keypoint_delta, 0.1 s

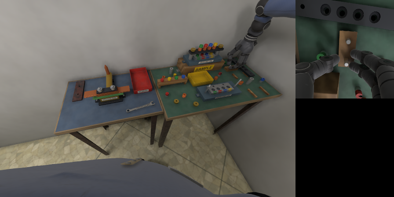R 612 510 687, 1 100 1, 23 1 -97, 21, tips 0 -23 177, 15 21 178, -15 21 178. Base. Camera 555, 0 80 60, 100 1 0

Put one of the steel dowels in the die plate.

R499501500507500479498499520t500515498i500500500m500483493 B500500500
